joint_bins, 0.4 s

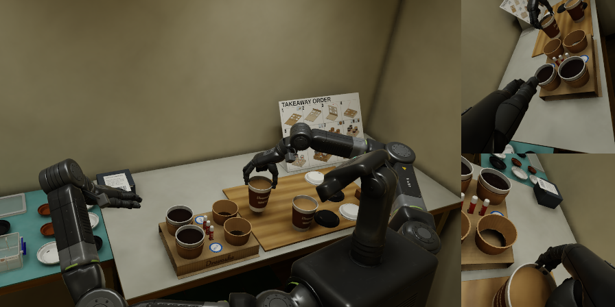R joints 109 44 -92 94 95 -60 8, 557 -135 143, 0 0 -100, 72 69 0, 75, tips 15 2 124, 25 92 125, 6 92 125, -10 41 56, -22 41 51. L joints 98 63 -59 72 111 -98 -47, 501 399 220, 0 0 -100, -43 90 0, 30, tips 56 -104 75, 26 -143 96, 4 -153 102, -18 -145 97, -40 -123 85. Torso joints 223. Base. Camera -311 611 933, 70 -49 -51, -54 -84 7

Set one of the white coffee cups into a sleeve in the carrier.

129 128 129 128 129 126 128 161 128 128 128 128 128 128 128 128 128 128 129 127 128 128 128 128 128 128 128 128 128 128 78 128 128 128 128 128 128 128 128 128 128 128 128 128 128 128 128 128 128 128
